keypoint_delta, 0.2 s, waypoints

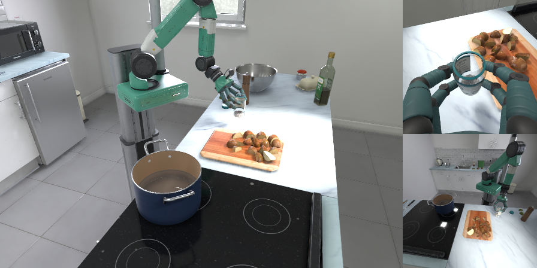R 174 551 1204, 63 61 -48, -61 0 -79, 40, tips 19 -28 146, 18 28 146, -18 28 146, -18 -29 146. Camera 678, 0 51 86, 100 1 0

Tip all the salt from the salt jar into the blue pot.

R502488495491500488509500512t500516495i500475492m500475492r500525492
